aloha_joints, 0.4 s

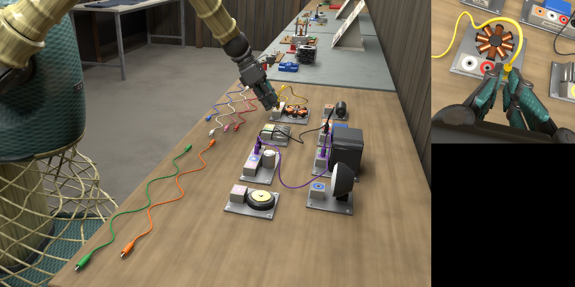R joints 135 -10 31 96 -78 -36 104, 829 105 54, 56 -12 -82, -22 -97 -1, 12. Torso joints 489. Base. Camera 755 -1140 501, -8 89 -44, 100 10 0
[2.359, -0.179, 0.546, 1.678, -1.366, -0.631, 1.817, 0.10, 0.489, 0.000, 0.000, 0.000]

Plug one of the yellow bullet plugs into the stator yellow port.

[2.344, -0.184, 0.536, 1.675, -1.369, -0.620, 1.822, 0.00, 0.488, 0.000, 0.000, 0.000]
